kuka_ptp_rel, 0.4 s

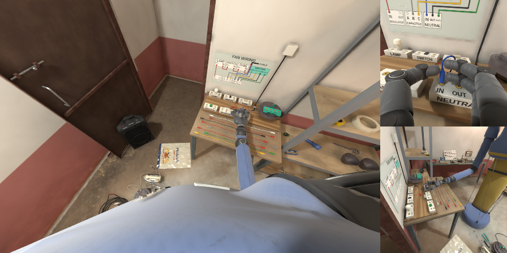R joints -5 7 13 87 4 0 97, 812 -511 861, 95 -29 -10, -29 -96 2, 8, tips 0 -19 159, 15 9 160, -15 14 160. Torso joints 933. Base. Camera 123 -12 1735, 53 -4 -84, -8 -100 0

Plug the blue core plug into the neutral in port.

GRIP(0.0)
SET_thumb({thumb_x 0.0, thumb_y 12.3, thumb_z -6.3})
SET_index({index_x 0.0, index_y -8.0, index_z -5.4})
SET_middle({middle_x 0.0, middle_y -8.6, middle_z -3.9})
